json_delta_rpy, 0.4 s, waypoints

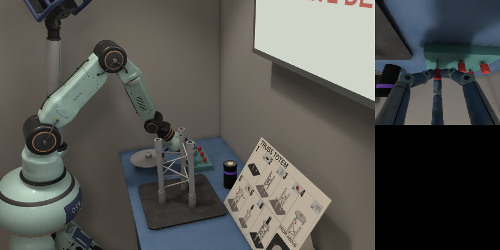R 467 327 70, 59 25 -76, 0 95 32, 12, tips 0 -14 146, 13 8 146, -11 7 146. Base. Camera 678 -1106 858, -14 90 -40, 99 14 -4

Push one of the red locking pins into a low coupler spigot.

{"arm": {"position": {"x": 14.7, "y": -22.5, "z": 20.1}, "rotation": {"roll": -8.2, "pitch": -6.8, "yaw": -1.1}, "grip": 0.00, "thumb": {"thumb_x": 0.0, "thumb_y": 10.9, "thumb_z": -5.6}, "index": {"index_x": -14.8, "index_y": -8.9, "index_z": -8.8}, "middle": {"middle_x": 14.6, "middle_y": -8.8, "middle_z": -8.7}}}
